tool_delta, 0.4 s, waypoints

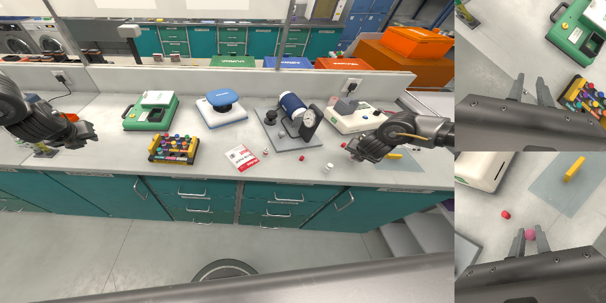R 566 533 447, 43 78 46, 73 0 -69, 21. L -495 402 404, -26 80 54, 90 0 43, 26. Base. Camera 579, 0 76 65, 100 0 0

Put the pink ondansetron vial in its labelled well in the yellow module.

R564491414502500498494 L500500500 B500500500
